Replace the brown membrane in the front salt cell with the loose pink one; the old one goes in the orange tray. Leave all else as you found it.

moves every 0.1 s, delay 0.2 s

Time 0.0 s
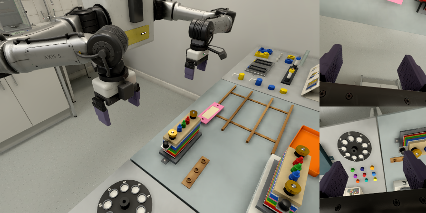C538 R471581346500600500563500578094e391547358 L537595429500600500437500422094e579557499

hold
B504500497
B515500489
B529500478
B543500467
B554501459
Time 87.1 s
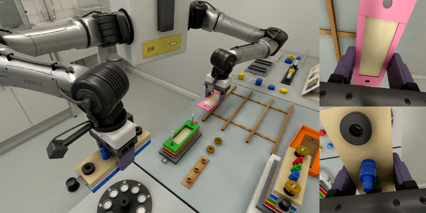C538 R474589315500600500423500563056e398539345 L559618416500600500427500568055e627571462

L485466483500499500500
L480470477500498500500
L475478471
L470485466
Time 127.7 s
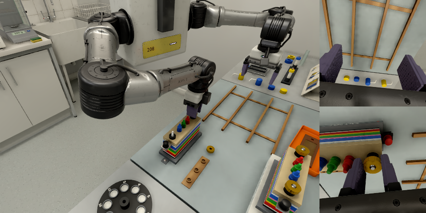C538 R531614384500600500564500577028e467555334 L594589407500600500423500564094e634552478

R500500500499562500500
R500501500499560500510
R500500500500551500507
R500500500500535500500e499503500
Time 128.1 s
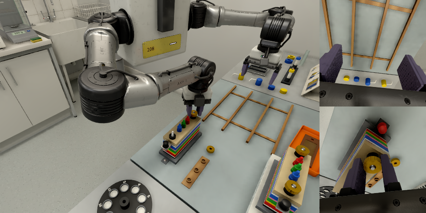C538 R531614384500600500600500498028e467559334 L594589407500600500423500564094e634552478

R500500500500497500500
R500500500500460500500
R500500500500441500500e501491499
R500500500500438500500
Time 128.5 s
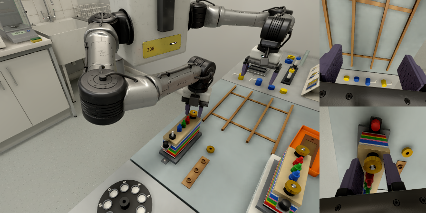C538 R531614384500600500597500475035e466560334 L594589407500600500423500564094e634552478

R500500500500438500500
R500500500500438500500e502492500
R500499500500438500500
R500500500500438501500
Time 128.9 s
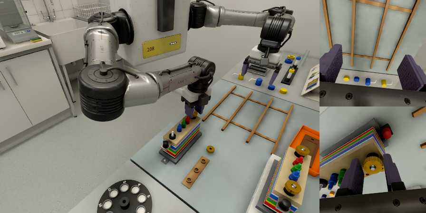C538 R531614384500600500580500560035e467557334 L594589407500600500423500564094e634552478

R500500500501439501500e502492500
R501500500501439500500
R500500500500438500500
R500500500500438500500e502492500
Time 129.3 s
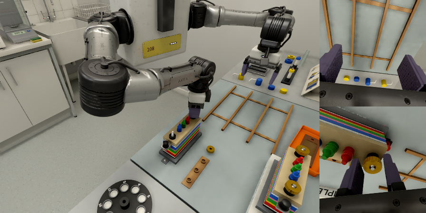C538 R531614384500600500503500600035e468554334 L594589407500600500423500564094e634552478

R500499500500438500500
R500499500500438500500
R500500501500438500500e503493501
R500500500500438500500
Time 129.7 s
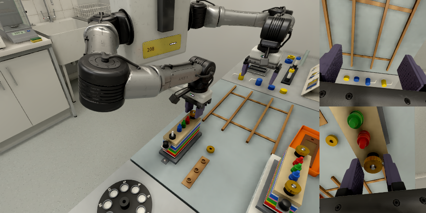C538 R531614384500600500424500564035e468551334 L594589407500600500423500564094e634552478

R500500500500438500500
R500500500500438501500
R500500500500438501500e503493501
R500500500500439500500
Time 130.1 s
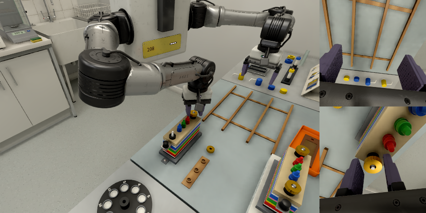C538 R531614384500600500402500480035e469548334 L594589407500600500423500564094e634552478

R500499500500439500500
R500499500501438500500e502491501
R500500500501438500500
R500500499500440500465
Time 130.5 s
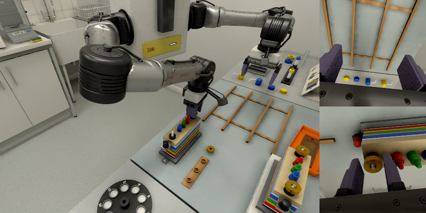C538 R531614384500600500455500411035e470546334 L594589407500600500423500564094e634552478

R500500500500447500500
R500500500500458500500
R500500500500476500500
R500500500500491500500
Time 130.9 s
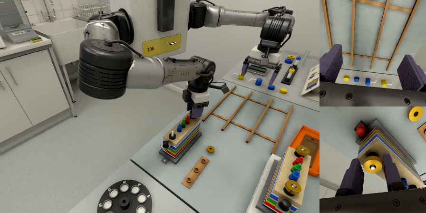C538 R531614384500600500533500406035e470543335 L594589407500600500423500564094e634552478

hold
hold
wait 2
R500500500500521500500
R500500500500542500500e500501500
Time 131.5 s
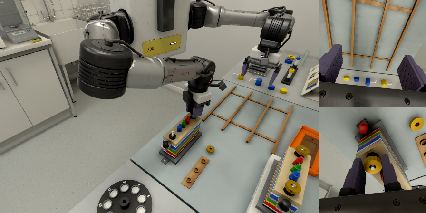C538 R531614384500600500546500411028e470543335 L594589407500600500423500564094e634552478

R500500500500551500500
R500500500500551500500
R500500500500551500500
R500500500500551500500e498503499
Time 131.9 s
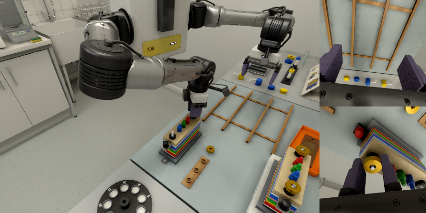C538 R531614384500600500501500400028e470544335 L594589407500600500423500564094e634552478

R500500500500552500500
R500500500500552500500
R500500500499552500500
R500500501499552500500e499503499
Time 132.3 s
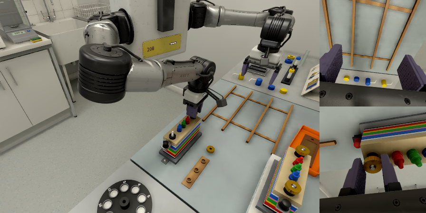C538 R531614384500600500432500426028e469546334 L594589407500600500423500564094e634552478

R500500501500551500500
R500500501500551500500
R500500501500552500500
R500500500500550500500e500503500
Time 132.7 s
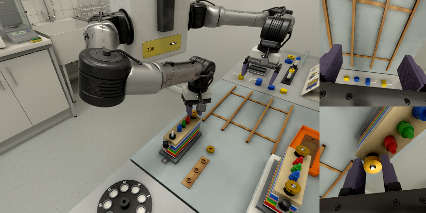C538 R531614384500600500400500492028e469548334 L594589407500600500423500564094e634552478

R500500500500538500500 L500500500
R500500500500525500500
R500500500500519500500
R500500500500517500500
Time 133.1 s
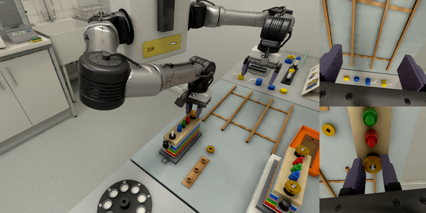C538 R531614384500600500417500556028e469550334 L594589407500600500423500564094e634552478

R500500500500517500500
R500500500500520500500
R500500500500531499500
R501500500500543499500e499503500
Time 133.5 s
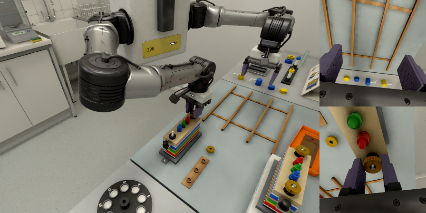C538 R531614384500600500435500576028e468551334 L594589407500600500423500564094e634552478

R501500500499550500500
R501500500499551500500
R500500500499548500500
R500500500499542500500
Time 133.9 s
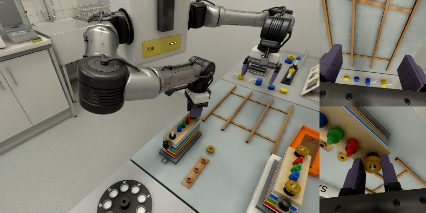C538 R531614384500600500485500599028e468552334 L594589407500600500423500564094e634552477

R500500500500530500500e500500500
R500500500500520500500
R500500500499515500500
R501500500499514500500
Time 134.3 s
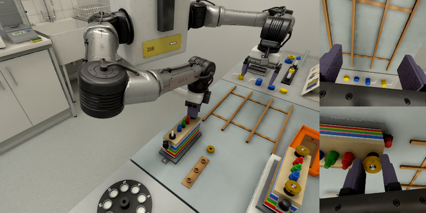C538 R531614384500600500543500590028e467555334 L594589407500600500423500564094e634552478

R501500500500514500500
R500500500500516500500
R500500500500525500500
R500500500500534500500
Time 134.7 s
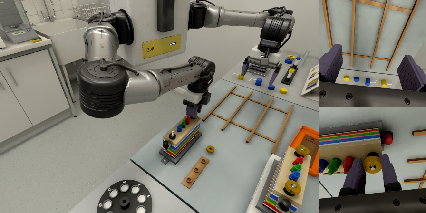C538 R531614384500600500561500580028e467555334 L594589407500600500423500564094e634552477

R500500500499539500500
R500500500499538500500
R500500500500525500500
hold
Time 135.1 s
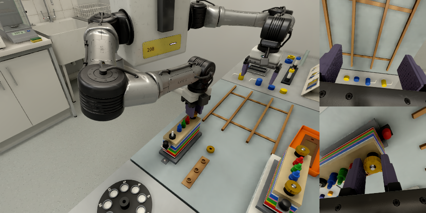C538 R531614384500600500589500546028e467557334 L594589407500600500423500564094e634552477

R500500500500502500500
hold
hold
R500500500500501500510
R500500500500501500506
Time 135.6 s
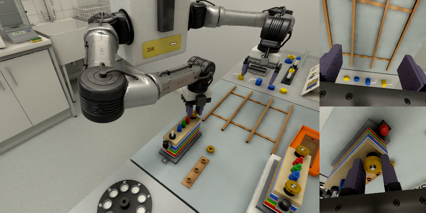C538 R531614384500600500597500525028e466558334 L594589407500600500423500564094e634552477

hold
hold
R500499500500499500500
R500495500500494500500
R500490500500486500500e500489499
